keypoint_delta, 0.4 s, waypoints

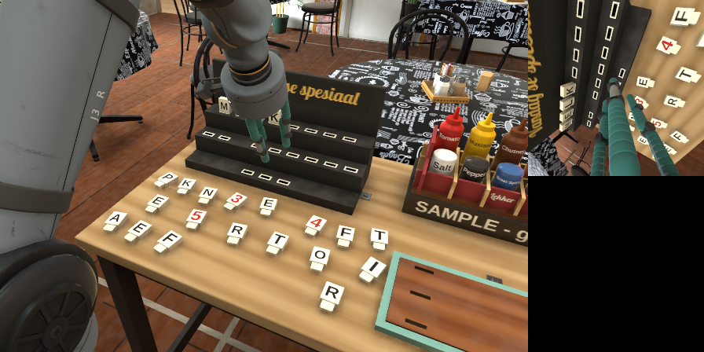R 16 379 639, 17 90 41, 58 24 -78, 44. Base. Camera 511, 0 58 81, 100 -1 0

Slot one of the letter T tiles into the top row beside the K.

R536542440453540398451507392 B500500500
